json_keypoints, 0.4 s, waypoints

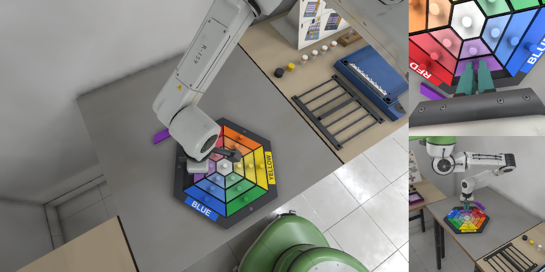R 609 49 39, 0 0 -100, -70 71 0, 12. Base. Head -45 66. Camera 484 153 607, 29 -29 -91, -71 -71 0
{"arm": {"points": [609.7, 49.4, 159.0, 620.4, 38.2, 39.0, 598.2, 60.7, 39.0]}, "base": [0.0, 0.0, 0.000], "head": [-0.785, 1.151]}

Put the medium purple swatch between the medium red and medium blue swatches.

{"arm": {"points": [609.5, 49.2, 151.6, 625.0, 33.3, 31.5, 593.6, 65.1, 31.6]}, "base": [0.2, -0.1, 0.000]}
